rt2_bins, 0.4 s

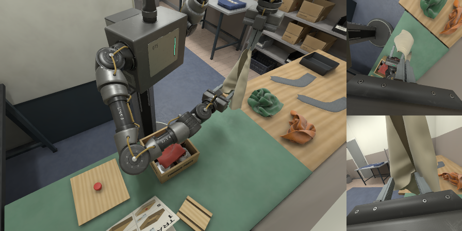R 455 71 1113, 8 100 0, 100 -8 1, 54. L 479 97 1329, 0 1 -100, 100 4 0, 2. Base. Camera 614 -568 1639, -37 52 -77, 79 62 4

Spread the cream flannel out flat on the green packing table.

0 126 127 127 128 128 128 129 128 128 128 128 128 128 255 128 128 128
